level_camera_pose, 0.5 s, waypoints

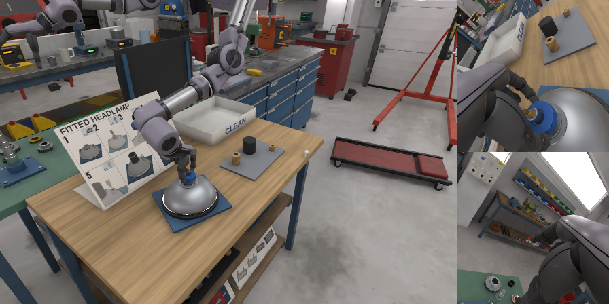R -680 207 891, -40 90 -18, -82 -43 -36, 96, tips 15 -12 123, 26 105 124, 5 106 125, -16 106 122, -40 102 103. L -138 528 699, -1 100 0, -23 0 -97, 28, tips 15 -16 124, 23 -75 126, 5 -45 63, -12 -42 56, -28 -39 51. Base. Camera 649, 0 54 84, 100 1 0
R330552473460590482418457464096t500500500i500500500m500500500r500500500l500500500 L466632425499600500477500403028t500500500i500500500m500500500r500500500l500500500 B500500500

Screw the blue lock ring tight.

R330552473461590482418457464096 L466632425500600500438500422030t500502500i500499500l500501500
